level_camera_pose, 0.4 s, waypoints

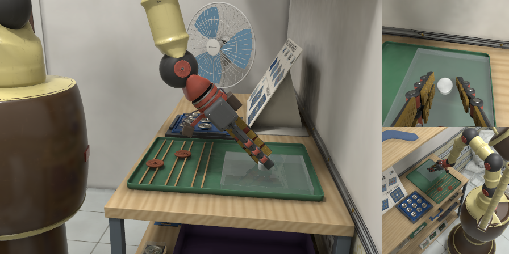R 165 332 840, 68 73 5, 7 -1 -100, 43. Camera 388, 0 30 95, 100 0 0
R541583460568573505507499400043

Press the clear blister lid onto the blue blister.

R541583460568573504507499400017
